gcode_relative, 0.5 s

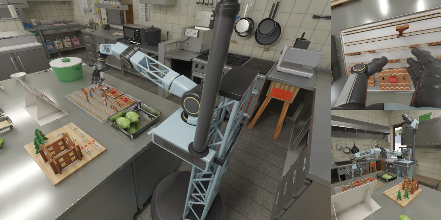R 968 -32 165, -9 39 -92, 96 -20 -18, 53, tips 0 -6 173, 30 76 178, 0 70 178, -30 76 178. Base. Camera -221 694 794, 47 -68 -57, -81 -59 3

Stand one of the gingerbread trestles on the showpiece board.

G91 G1 X56.3 Y14.5 Z-22.3 A1.4 B-5.3 C-19.6 S53.4
